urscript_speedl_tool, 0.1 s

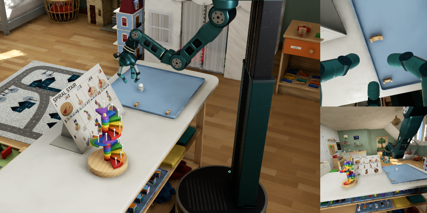R -146 1154 2169, 14 99 -4, 93 -11 35, 46, tips 0 -31 152, 27 15 152, -27 16 153. Base. Camera 1327, 0 52 85, 100 -1 0

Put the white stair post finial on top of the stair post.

speedl(in_tool([0.268, 0.087, 0.097, 0.20, -0.04, 1.09]), a=5)
rq_move(176)
set_thumb([0.000, 0.000, 0.000])
set_index([0.000, 0.000, 0.000])
set_middle([0.000, 0.000, 0.000])
set_base([0.000, 0.000, 0.00])
